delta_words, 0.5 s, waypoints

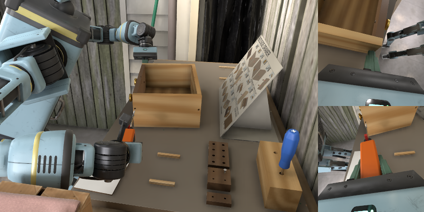R -97 460 631, 4 48 88, 100 0 -5, 42. L -68 449 1199, -2 80 -60, -100 0 4, 0. Base. Camera 551, 0 46 89, 100 0 0

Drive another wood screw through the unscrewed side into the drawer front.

R right 1 up 2 away 10 tipaway 0 close 10 L right 0 tipleft 1 B500500500
